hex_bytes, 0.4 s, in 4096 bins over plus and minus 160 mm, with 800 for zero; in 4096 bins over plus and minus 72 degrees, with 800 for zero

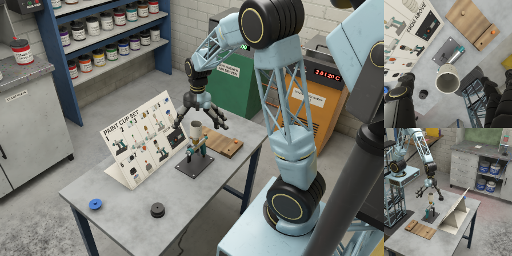R 34 808 1033, 0 100 0, 100 0 1, 152, tips 0 -91 177, 30 124 157, 0 89 178, -30 124 157. Base. Camera 1064, 1 62 78, 100 -2 0

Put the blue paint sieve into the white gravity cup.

7C77CB72C8007FF7E41848008AA80C80080080080075C803800800800800800800
